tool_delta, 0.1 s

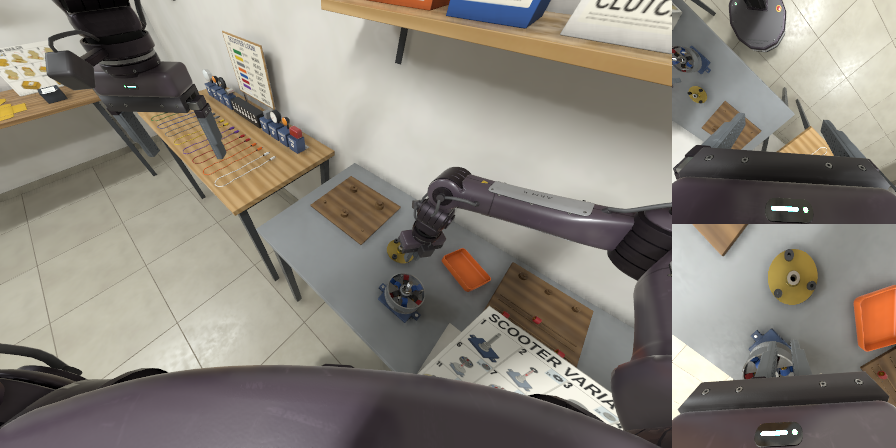R 233 608 337, 0 100 1, 99 -1 15, 19. L -258 226 333, 0 100 0, -100 0 5, 110. Base. Camera 756, 0 80 61, 100 0 0

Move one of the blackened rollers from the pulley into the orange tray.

R465489493500499538500 L500500500500500500500 B500500500
